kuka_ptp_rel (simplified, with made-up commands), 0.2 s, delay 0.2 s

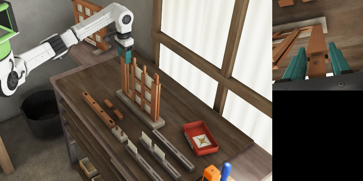R joints -19 72 57 60 -56 -108 -6, 938 -100 1106, 0 0 -100, 41 91 0, 45. Torso joints 547. Base. Camera -140 -813 1980, 66 39 -64, 51 -86 0

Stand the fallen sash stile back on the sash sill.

PTP_REL {A1 0.05, A2 0.04, A3 -0.02, A4 -0.21, A5 0.03, A6 0.08, A7 0.11}
GRIP(4.6)
